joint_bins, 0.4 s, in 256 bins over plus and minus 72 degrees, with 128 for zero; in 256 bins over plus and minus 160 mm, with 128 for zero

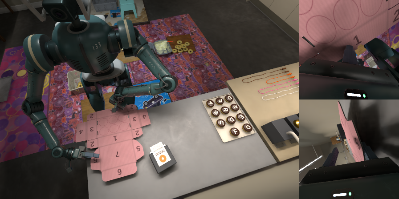R joints 31 35 -51 69 137 -46 -12, 522 -101 63, 31 92 -23, -8 -22 -97, 70. L joints 68 30 -121 126 41 -54 72, 222 38 16, -2 -30 -95, -65 -72 24, 0. Torso joints 422. Base. Camera 703 184 946, -47 9 -88, 23 97 -2

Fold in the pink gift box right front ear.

129 127 127 127 127 129 128 163 117 123 130 131 74 96 162 0 129 128 128 128
